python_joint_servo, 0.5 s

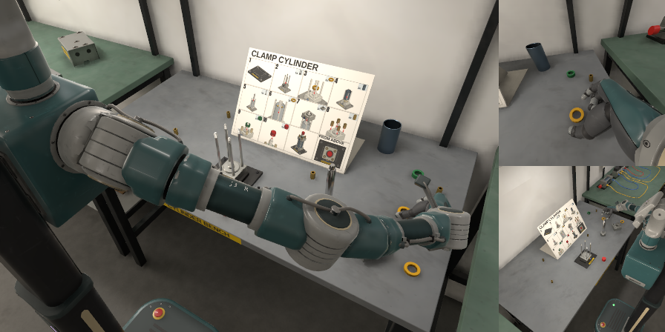R joints 35 65 -47 36 144 -46 -31, 544 -586 33, 29 58 -76, 90 -44 0, 43, tips 15 6 125, 15 85 125, 6 43 74, -10 40 66, -22 39 59. Torso joints 720. Base. Camera -184 -584 771, 61 42 -67, 53 -85 -6
arm.servo_j([0.607, 1.131, -0.824, 0.626, 2.511, -0.801, -0.538])
arm.gripper.move(0.043)
arm.move_thumb(0.015, 0.006, 0.125)
arm.move_index(0.015, 0.085, 0.125)
arm.move_middle(0.006, 0.043, 0.074)
arm.move_ring(-0.010, 0.040, 0.066)
arm.move_little(-0.022, 0.039, 0.059)
torso.move(0.720)
base.move(0.000, 0.000, 0.000)

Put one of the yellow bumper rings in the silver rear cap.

arm.servo_j([0.593, 1.099, -0.812, 0.609, 2.511, -0.781, -0.554])
arm.gripper.move(0.032)
arm.move_thumb(0.015, 0.013, 0.124)
arm.move_index(0.015, 0.079, 0.125)
arm.move_middle(0.006, 0.044, 0.075)
arm.move_little(-0.021, 0.039, 0.059)
